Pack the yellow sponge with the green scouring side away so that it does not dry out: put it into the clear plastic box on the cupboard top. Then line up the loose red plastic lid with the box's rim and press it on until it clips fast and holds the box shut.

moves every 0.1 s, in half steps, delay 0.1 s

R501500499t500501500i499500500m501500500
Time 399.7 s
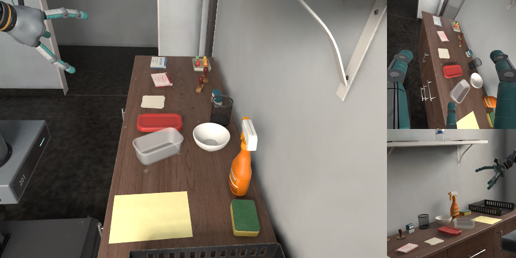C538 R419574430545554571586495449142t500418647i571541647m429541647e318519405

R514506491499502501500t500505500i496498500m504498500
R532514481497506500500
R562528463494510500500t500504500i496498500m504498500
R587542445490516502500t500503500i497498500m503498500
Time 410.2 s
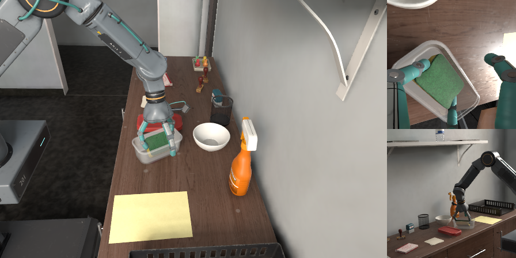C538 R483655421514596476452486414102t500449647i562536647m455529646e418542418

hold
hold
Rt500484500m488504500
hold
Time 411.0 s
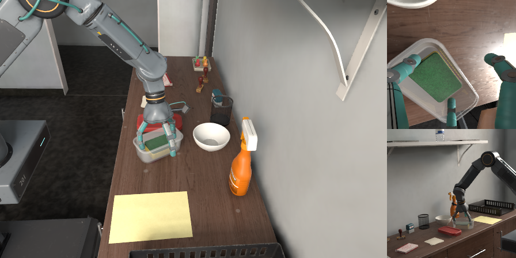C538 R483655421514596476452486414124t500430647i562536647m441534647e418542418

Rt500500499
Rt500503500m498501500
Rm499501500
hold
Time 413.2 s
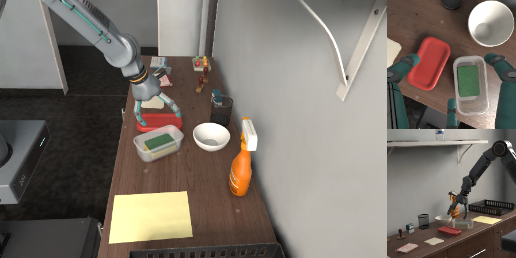C538 R480635445542588523510521403125t500431646i562536647m440535647e399526412

R491498555483468461500
R489500557474470461500
R491498558466470461500
R491502558459472465500
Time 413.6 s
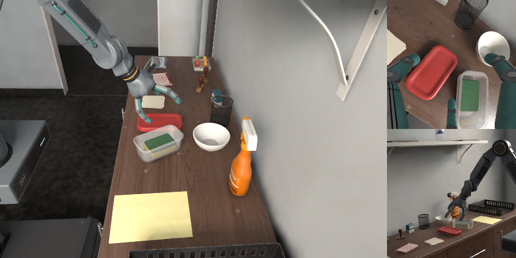C538 R479635455558579522532503405125t500431646i562536647m440535647e397526418

R489514554453476468500
R486530548452478472500
R488544538460484481500
R492548526473490488500
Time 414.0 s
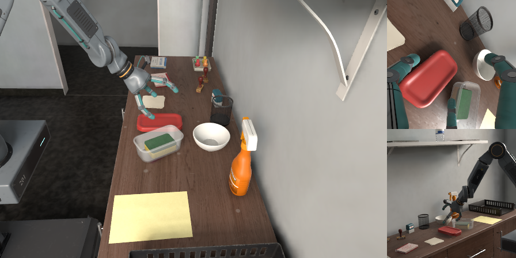C538 R477640463569572509542471414125t500431646i562536647m440535647e397530430

R497534511487496493500
hold
R499502499
hold
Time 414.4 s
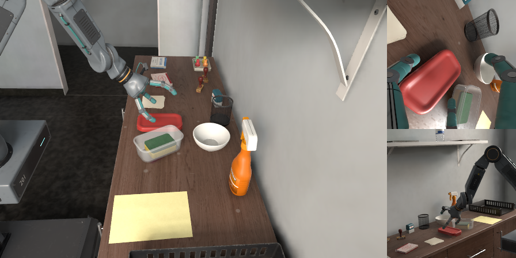C538 R476644465571571506543465417125t500431646i562536647m440535647e399534434

hold
R504512499t500495500i502501500m496502500
R510526498
R517540500500498500500
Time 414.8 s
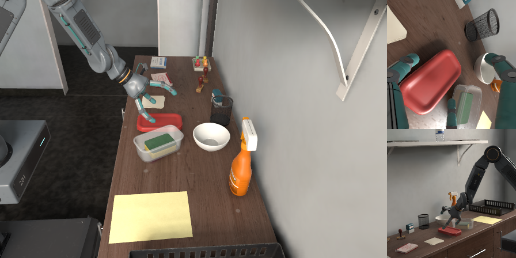C538 R477646465571571506543465417131t500427646i563537647m437537647e401535435

R520546500
R517542500
R513534498
R507520499
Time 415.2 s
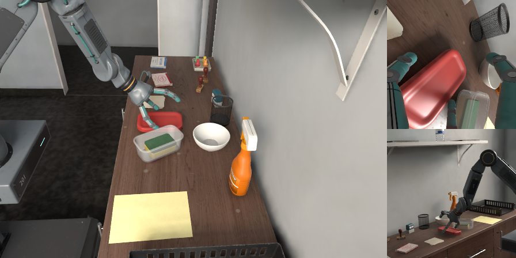C538 R480654465570571507543465417132t500425646i564537647m436537647e406540437

hold
hold
hold
Rt500499502m498501501
Rm502499503
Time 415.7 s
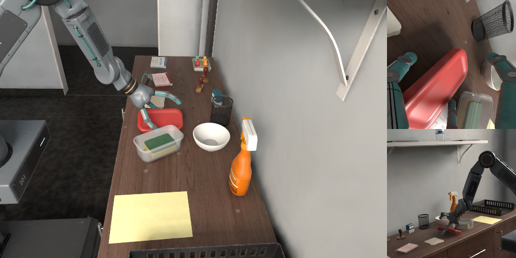C538 R481655465570571507543465417133t500425647i564537647m436539647e407541438

Rt500497501m505497504
Rt500494499m500499502
Rm493503499
Rm492504497
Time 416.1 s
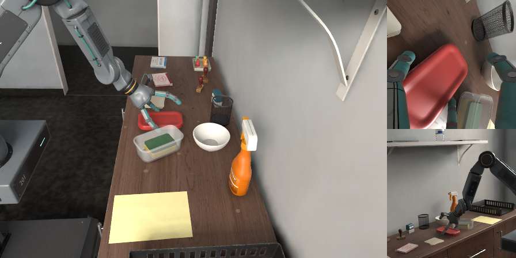C538 R481655465571571507543465417138t500419647i564537647m435538649e407541438

hold
Rm497501498
hold
hold
R503498511500498500500
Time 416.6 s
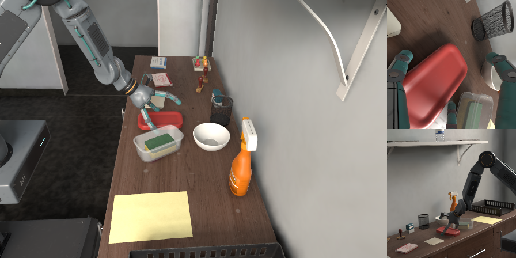C538 R481655465571571507543465417142t500418647i564537647m429541647e407541438

R504498521500494500500
R504498521
hold
hold
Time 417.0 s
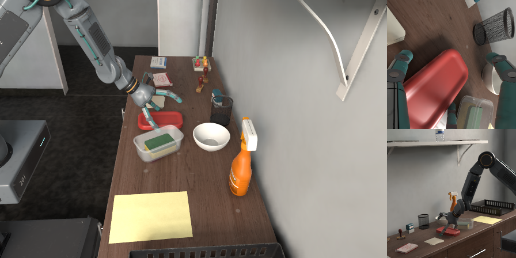C538 R481655468570571509546465418142t500418647i564537647m429541646e407542439

R499498499
hold
Rt500504500m502499500
Rt500501499m504498500
Rt500501499m504497500
Rt500504500m505497501
Rt500505501m506496501
Rt500506501m507496501
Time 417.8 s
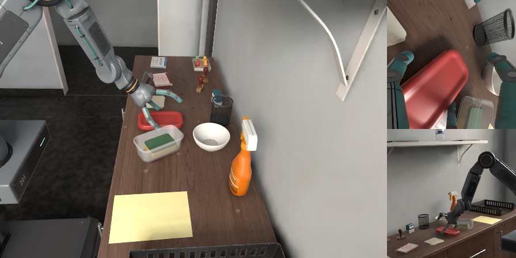C538 R481655468570571509546465418135t500423646i564537647m435538647e407542439

Rt500506500m506497500
Rt500506500m505497500
Rt500506500m505497499
Rt500507500m505497499
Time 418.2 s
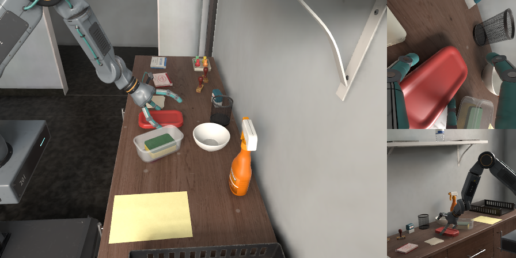C538 R481655468570571509546465418125t500430647i564537647m442533647e407542439

Rt500507500
hold
Rt500506499m503498500
Rt500506499m505496500
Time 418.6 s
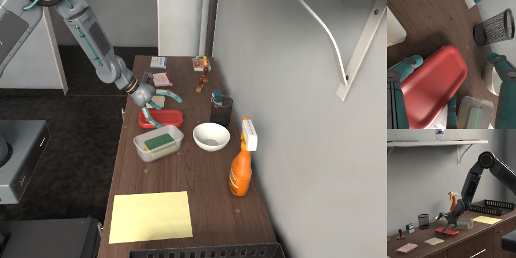C538 R481655468570571509546465418119t500436647i564537647m445533646e407542439

Rt500506499m506495501
Rt500508499m507493501
Rt500510499m508490501
Rt500513499m509488501
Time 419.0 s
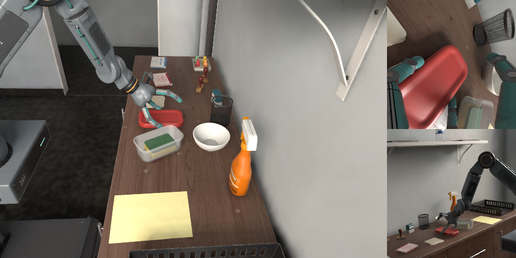C538 R481655468570571509546465418117t500439645i564537647m445533646e407542439

Rt500514500m510485501
Rt500515501m512483500
hold
hold
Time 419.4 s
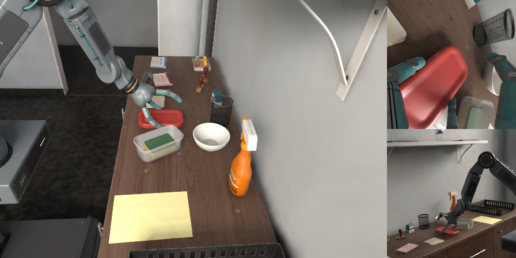C538 R481655468570571509546465418116t500441646i564537647m444533646e407542439

hold
hold
R500478497
R500458497
R501426496
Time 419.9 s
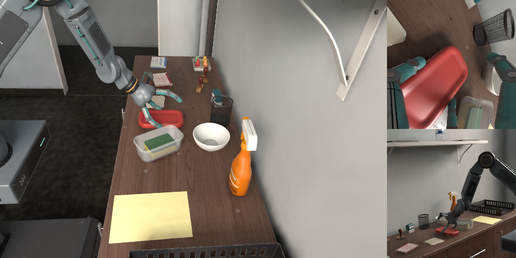C538 R481653468570571509546465418116t500441646i564537647m444533646e406540438

R500410492499498499500
R500402477497492497500
R497410460496486496500
R498438448496482496500
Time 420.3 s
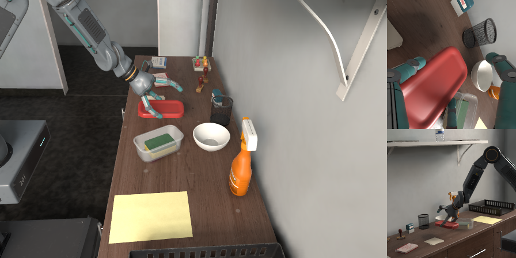C538 R481639466571570510547463420116t500441646i564537647m444533646e398531430

R498464445496482496500
R498486445496482496500
R497492446496482496500
R495496448496482496500
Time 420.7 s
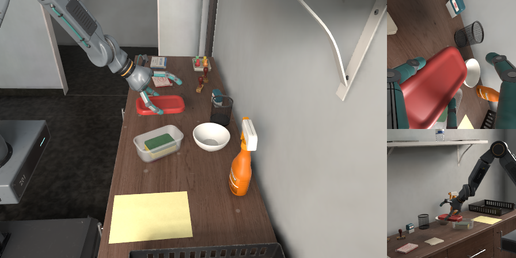C538 R481632457571568516555460427116t500441646i564537647m444533646e395527421

R497494449494482494500
R498494448494482494500
R497494446493480496500
R497494443494480497500
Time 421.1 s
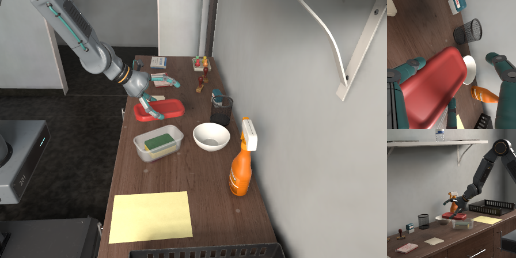C538 R481631447571567522562455435116t500441646i564537647m444533646e395525415

R497494443494480494500
R497498441494480494500
R495502442494478494500
R494506449494480497500
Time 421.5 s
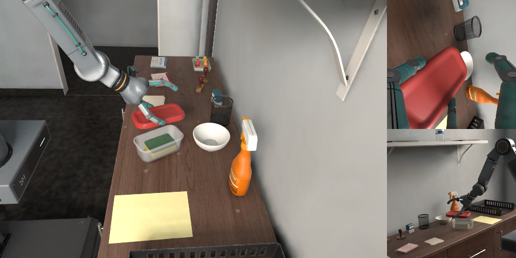C538 R480631439570566528567452444116t500441646i564537647m444533646e395524408

R494506460496484499500
R496504476
R497502489
hold
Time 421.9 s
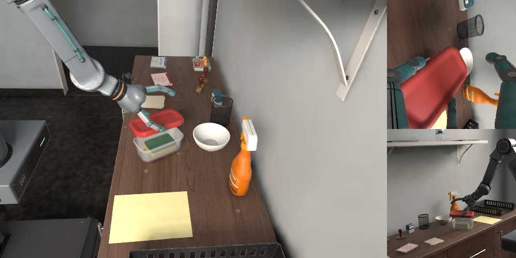C538 R479632433568565532571450451116t500441646i564537647m444533646e396524404

hold
hold
R496516493500494494500
R493532487500490489500
R493542485501490490500
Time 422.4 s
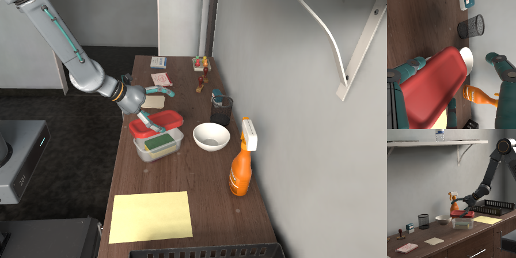C538 R479634432569564534571448453116t500441646i564537647m444533646e399525404

R498538490
R503530494500498497500
R503524497
R506514497
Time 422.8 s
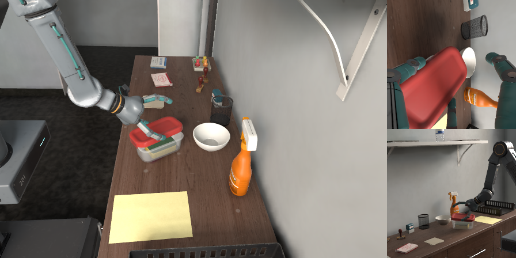C538 R479640431570562536571446455116t500441646i564537647m444533646e406529404

R508508497
R513502498
R514500497501500501500
R513502496506500506500
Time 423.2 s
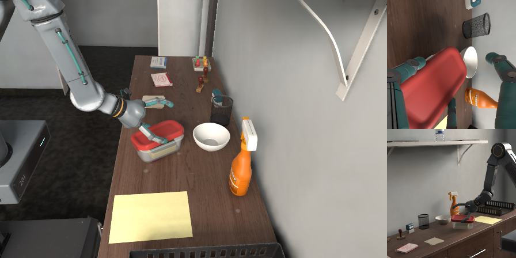C538 R481642430570562536571446455116t500441646i564537647m444533646e407530404

R510504496507500510500
R507508496509500514500
R507508496509498517500
R504508496509498517500
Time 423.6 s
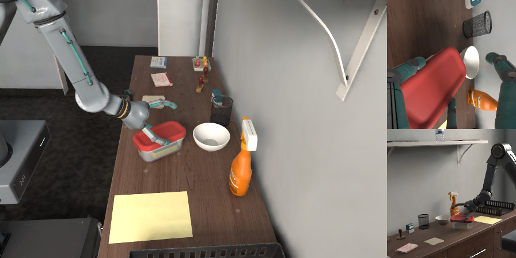C538 R482643430566564539574452453116t500441646i564537647m444533646e409531402

R503508494509500514500
hold
hold
hold
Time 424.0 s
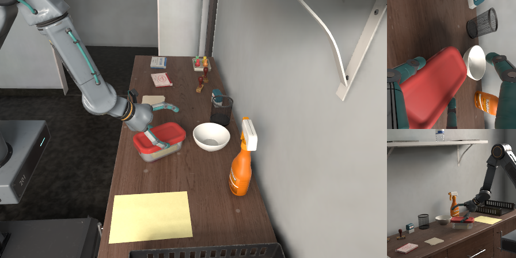C538 R483645429561567542577460451116t500441646i564537647m444533646e410532400

hold
Rt500498500m502499500
Rt500501500m500500501
R500490500t500498500i502501500m498501500
R499482499t500497500i504502500m497501500
R499466499t500489501i505503500m493503500
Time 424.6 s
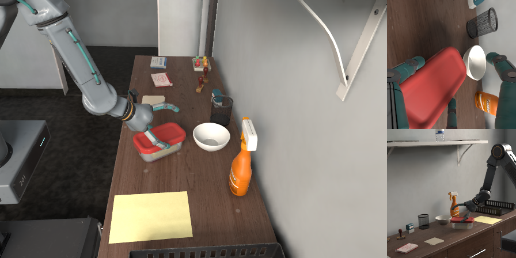C538 R483643429561567542577460451122t500438646i566538647m442535646e409531400

R499456499t500488500i501501500
R499464499i497498500m496502500
R500480500i495497500m499500500
Ri497498500
